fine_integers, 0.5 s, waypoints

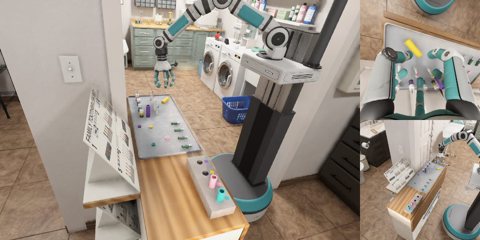R 594 -262 130, -6 22 -97, 68 72 12, 64, tips 0 -39 147, 38 -13 147, 23 33 147, -23 32 147, -38 -13 147. Base. Camera 990 888 632, -36 -77 -53, -93 37 9
59435,-26218,13039,-10889,-27846,-2764,6364,0,-3947,14688,3842,-1263,14700,2329,3263,14681,-2328,3241,14692,-3801,-1252,14672,0,0,0

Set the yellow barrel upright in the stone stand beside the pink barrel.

59721,-26111,12881,-10882,-27832,-2751,6371,0,-3957,14686,3850,-1277,14695,2329,3277,14675,-2328,3254,14687,-3848,-1279,14668,-3344,-2220,0
